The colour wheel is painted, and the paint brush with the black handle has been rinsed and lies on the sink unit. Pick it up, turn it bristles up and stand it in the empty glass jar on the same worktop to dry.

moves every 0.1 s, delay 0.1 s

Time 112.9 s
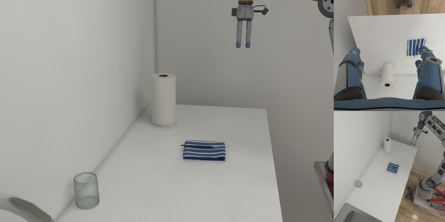C520 R580559627500600501479501402126t518426647i518574647m482574647r482426647e641516557

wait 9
R499501499
R495503492t500504500i500496500m500496500r500504500
R490507484t500507500i500493500m500493500r500507500
R484511475t500510500i500490500m500490500r500510500
R480516468t500510500i500490500m500490500r500510500
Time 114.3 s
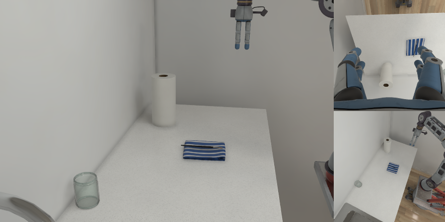C520 R577560624500600501479501402123t518430647i518570647m482570647r482430647e641516556

R477521463t500509500i500490500m500490500r500510500
R475525461t500507500i500490500m500490500r500510500
R475529461t500505500i500489500m500489500r500511500
R477531463t500505500i500489500m500489500r500511500
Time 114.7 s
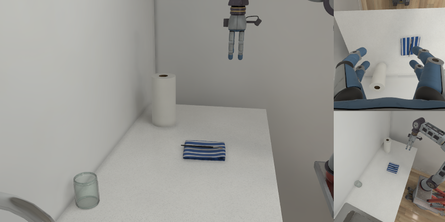C520 R568569609500600501479501402099t518442647i518557647m482557647r482443647e642514550

R478535465t500506499i500489498m500489498r500511498
R479537467t500507500i500489494m500489494r500511494
R480539469t500508500i500489490m500489490r500511490
R481541471t500509497i500490486m500490486r500510486
